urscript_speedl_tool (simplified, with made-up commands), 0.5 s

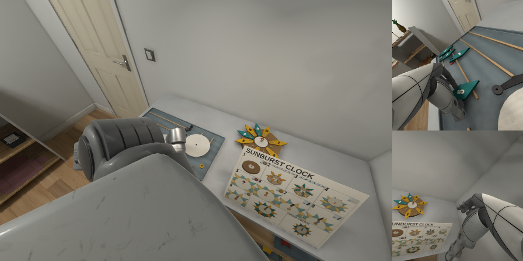R 338 154 129, 0 100 0, 85 0 52, 104, tips 9 -10 133, 25 112 135, 7 113 135, -11 113 131. L -175 747 493, 0 100 0, 87 0 -50, 18, tips 16 -26 122, 17 -74 123, 7 -47 77, -11 -44 69. Base. Head 59 50. Camera 1618, 0 76 65, 100 0 0

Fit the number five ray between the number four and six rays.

right: speedl(in_tool([0.000, -0.001, 0.000, 0.00, 0.00, 0.00]), a=5)
right: rq_move(0)
right: set_thumb([0.000, 0.000, 0.000])
right: set_index([0.000, 0.000, 0.000])
right: set_middle([0.000, 0.000, 0.000])
right: set_ring([0.000, 0.000, 0.000])
left: speedl(in_tool([0.034, 0.078, -0.126, -0.01, 0.02, 0.85]), a=5)
left: rq_move(249)
left: set_thumb([0.000, -0.004, 0.000])
left: set_index([0.001, 0.004, -0.001])
left: set_middle([0.000, 0.000, -0.009])
left: set_ring([0.000, -0.002, -0.011])
set_base([0.000, 0.000, 0.000])
set_head([0.00, 0.00])
